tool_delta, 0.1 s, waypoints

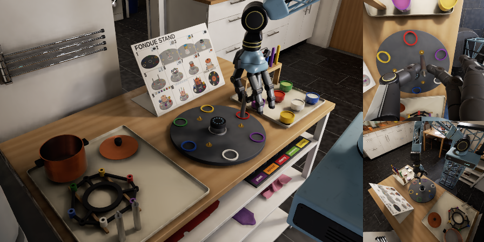R 232 571 980, 1 100 -4, 60 -4 -80, 11, tips 0 -18 175, 30 94 177, 0 16 177, -30 95 176. Camera 727, 0 57 82, 100 0 0

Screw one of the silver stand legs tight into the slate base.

R503498520501501500489t500518492i500500500m500471486r500500500
